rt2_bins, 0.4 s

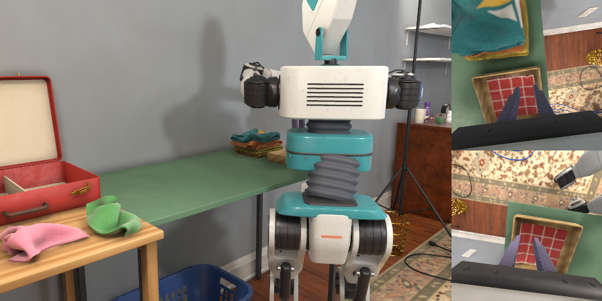R 499 -31 107, 9 4 -100, -77 64 -4, 36. L 581 68 109, 1 -6 -100, 77 -64 5, 36. Base. Camera -1312 173 421, 97 13 -20, 13 -99 0

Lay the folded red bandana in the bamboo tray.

0 119 134 145 127 125 128 164 118 135 145 125 125 128 164 128 128 128
